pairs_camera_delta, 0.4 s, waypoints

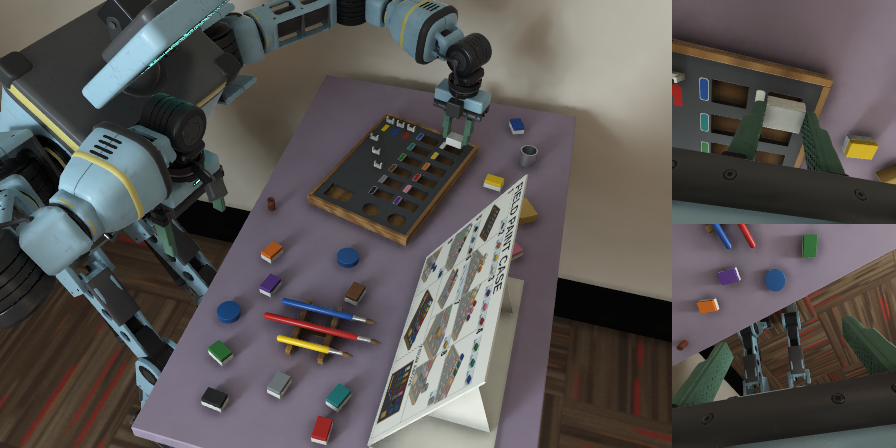R -229 2 1157, 1 70 71, -54 61 -59, 110. L 270 -199 1593, 0 70 71, 84 38 -38, 37. Base. Camera 1060, -1 -70 -71

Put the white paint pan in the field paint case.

R: position x=+0 y=+0 z=+0 | L: position x=+0 y=+2 z=+1 rotation rx=+1.3 ry=+0.0 rz=-0.1 grip=-37 | base forward=+0 left=+0 turn_left=+0.0
